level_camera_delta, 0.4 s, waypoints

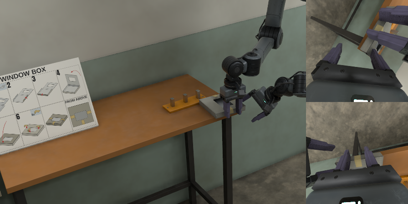R 248 893 1609, -1 100 3, -93 0 -37, 44. L 318 912 1654, -64 66 40, -56 -75 35, 87. Base. Camera 1709, -4 45 89, 100 9 0

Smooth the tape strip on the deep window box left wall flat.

R502494498500500500502 L502504499499500498499 B500500500
